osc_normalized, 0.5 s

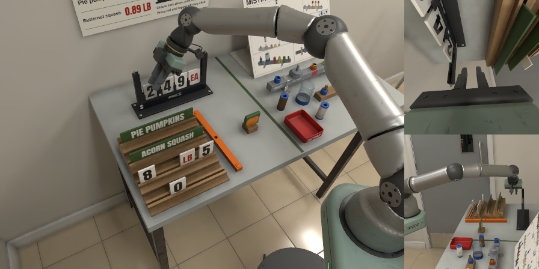R 666 -335 159, 45 36 -81, -62 78 0, 21. Camera 416 369 807, 8 -63 -77, -98 -17 4

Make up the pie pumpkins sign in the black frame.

[-0.181, 0.555, 0.065, -0.005, -0.001, -0.004, 0.56]
